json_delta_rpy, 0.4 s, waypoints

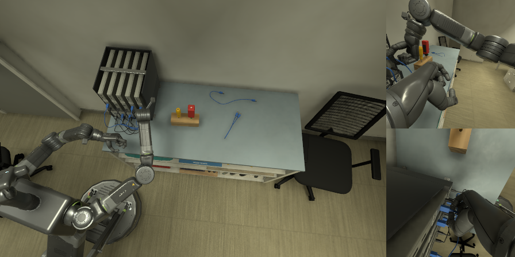R 676 -179 193, 27 85 -44, 5 -47 -88, 0, tips 17 43 104, 20 53 107, 7 45 63, -10 43 56, -22 42 51. L 422 -197 192, -41 -64 -66, -68 69 -25, 12, tips 17 -28 106, 18 -66 107, 6 -44 74, -10 -41 66, -21 -40 59. Base. Camera 261 -678 1354, 34 11 -93, 32 -95 1

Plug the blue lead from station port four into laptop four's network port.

{"right": {"position": {"x": 0.1, "y": -0.9, "z": 2.2}, "rotation": {"roll": 0.0, "pitch": -0.2, "yaw": 0.0}, "grip": 0.09, "thumb": {"thumb_x": 0.6, "thumb_y": -14.2, "thumb_z": 2.3}, "index": {"index_x": -1.5, "index_y": 12.5, "index_z": 0.4}, "middle": {"middle_x": 0.0, "middle_y": -0.4, "middle_z": 7.5}, "ring": {"ring_x": 0.0, "ring_y": -2.3, "ring_z": 9.3}, "little": {"little_x": 1.2, "little_y": -2.4, "little_z": 8.3}}, "left": {"position": {"x": -0.1, "y": 0.0, "z": 0.0}, "thumb": {"thumb_x": 0.0, "thumb_y": 0.0, "thumb_z": -0.1}, "index": {"index_x": 0.0, "index_y": 0.0, "index_z": -0.1}, "middle": {"middle_x": 0.0, "middle_y": 0.0, "middle_z": 0.1}, "ring": {"ring_x": 0.0, "ring_y": -0.2, "ring_z": -0.6}, "little": {"little_x": 0.2, "little_y": -0.2, "little_z": -0.4}}, "base": {"forward": -0.2, "left": -0.1, "turn_left": 0.0}}
